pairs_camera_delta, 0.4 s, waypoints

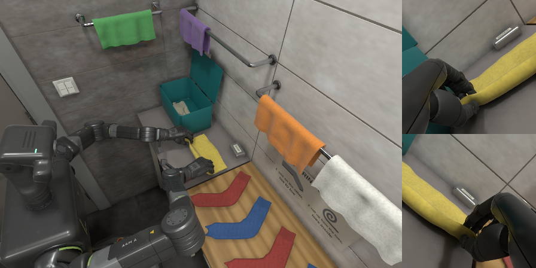R 20 162 1062, 39 36 85, 67 -74 1, 3, tips 16 42 122, 21 60 124, 5 59 125, -12 56 121, -27 57 109. L -62 43 1176, 47 47 75, -81 57 16, 2, tips 16 -41 123, 21 -58 125, 4 -58 124, -13 -54 122, -27 -56 109. Base. Camera 1755, 0 -69 -73

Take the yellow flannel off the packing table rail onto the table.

R: position x=-5 y=+3 z=+1 rotation rx=-0.1 ry=+0.0 rz=+0.0 grip=-3 thumb thumb_x=+1 thumb_y=+13 thumb_z=-5 index index_x=-1 index_y=-8 index_z=-3 middle middle_x=-1 middle_y=-3 middle_z=-2 ring ring_x=+0 ring_y=+0 ring_z=+0 little little_x=+0 little_y=+0 little_z=+0 | L: position x=-4 y=+3 z=+0 grip=-1 thumb thumb_x=+1 thumb_y=-15 thumb_z=-6 index index_x=+0 index_y=+9 index_z=-3 middle middle_x=+0 middle_y=+3 middle_z=-1 ring ring_x=+0 ring_y=-1 ring_z=+0 little little_x=+0 little_y=-1 little_z=+0
